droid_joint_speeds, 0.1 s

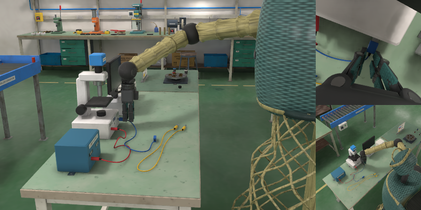R joints 80 33 79 94 -103 -76 53, 766 -86 52, 4 -4 -100, 19 -98 5, 20. Torso joints 754. Base. Camera 264 1352 598, 23 -92 -31, -97 -24 -1

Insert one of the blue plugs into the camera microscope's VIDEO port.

[0.01, -0.04, 0.00, -0.09, 0.03, 0.01, -0.05, 0.90, 0.000, 0.000, 0.000, 0.00]
